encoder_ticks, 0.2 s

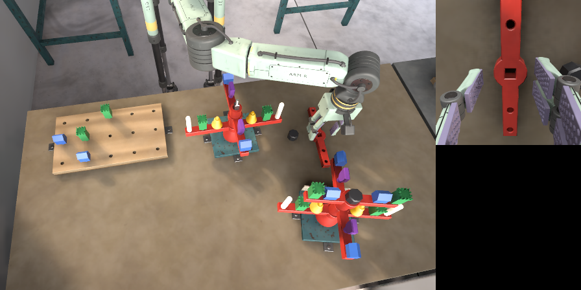R joints 0 102 -87 66 100 -98 -109, 745 350 42, 0 0 -100, -6 -100 0, 54. Torso joints 584. Camera 1126 -23 776, -45 8 -89, 13 99 2
2048,3213,1062,2804,3187,933,809,54,584

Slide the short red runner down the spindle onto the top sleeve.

2057,3196,1058,2821,3175,945,812,54,584
